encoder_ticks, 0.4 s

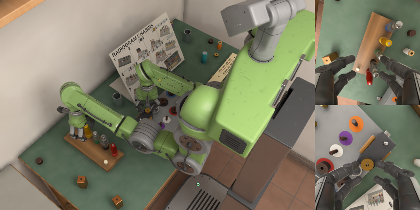R joints -27 -5 43 78 114 155 99, 445 -10 125, 0 0 -100, 73 68 0, 31, tips 18 -24 147, 18 23 147, -18 21 146, -18 -20 146. L joints 10 1 73 34 128 138 -133, 551 282 185, 0 0 -100, 33 -94 0, 50, tips 18 33 147, 18 -33 147, -18 -33 147, -18 33 147. Torso joints 812. Base. Camera -115 659 1341, 35 -47 -81, -79 -61 1
1739,1992,2533,2932,3348,3807,3171,31,18,-24,147,18,23,147,-18,21,146,-18,-20,146,2164,2060,2880,2430,3504,3614,534,50,18,33,147,18,-33,147,-18,-33,147,-18,33,147,812,0,0,2048

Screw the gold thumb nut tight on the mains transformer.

1722,1976,2617,2833,3418,3725,2665,32,18,-25,147,18,23,147,-18,23,147,-18,-23,146,2164,2060,2880,2430,3504,3615,534,50,18,34,146,18,-33,147,-18,-33,147,-18,33,147,812,0,0,2048
